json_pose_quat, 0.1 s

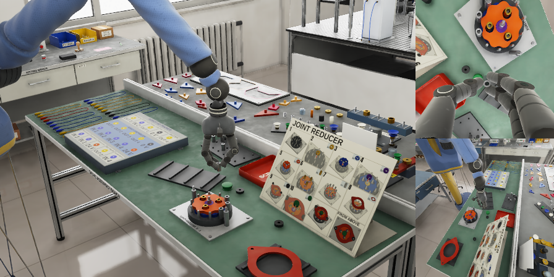R 266 -934 132, -1 2 -100, -30 95 2, 4, tips 0 -14 176, 15 13 178, -15 12 178. Base. Camera -1157 -1422 905, 85 32 -41, 32 -94 -6
{"arm": {"position": [0.266, -0.934, 0.132], "rotation": [0.002, 0.153, -0.988, -0.009], "gripper": 0.004, "thumb": [0.000, -0.014, 0.176], "index": [0.015, 0.013, 0.178], "middle": [-0.015, 0.012, 0.178]}, "base": [0.000, 0.000, 0.000]}

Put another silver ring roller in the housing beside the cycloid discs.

{"arm": {"position": [0.218, -0.950, 0.127], "rotation": [0.006, 0.151, -0.989, -0.010], "gripper": 0.001, "thumb": [0.000, -0.012, 0.176], "index": [0.015, 0.012, 0.177], "middle": [-0.015, 0.011, 0.177]}}
